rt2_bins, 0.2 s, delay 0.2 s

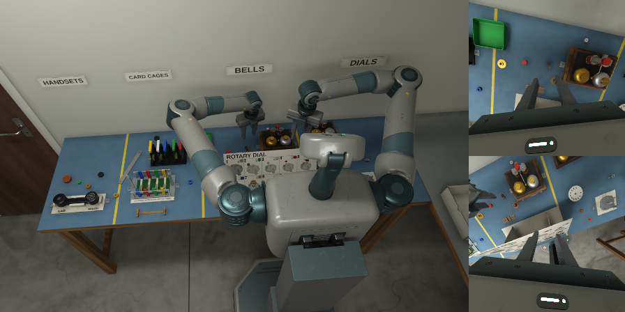R 456 -56 348, 0 0 -100, -50 -87 0, 44. L 639 140 169, 10 4 -99, 34 -94 0, 44. Base. Camera -376 258 1421, 58 -2 -81, -7 -100 -2

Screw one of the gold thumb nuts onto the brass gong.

0 128 128 128 128 128 128 168 128 128 128 128 128 128 168 119 178 128
